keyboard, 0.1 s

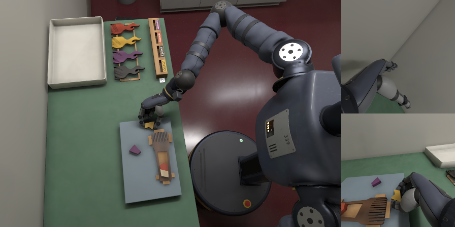R -25 857 276, -10 74 -67, -99 0 15, 19, tips 15 22 124, 15 69 125, 6 43 74, -10 40 65, -21 39 60. L -34 558 -153, -93 19 32, 34 8 94, 96, tips 15 12 123, 21 -106 124, 4 -106 125, -13 -107 122, -28 -104 102. Base. Camera 906, 6 93 35, 100 -7 0

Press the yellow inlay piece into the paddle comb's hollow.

R> x17 thumb 0 2 0 index 0 -2 0
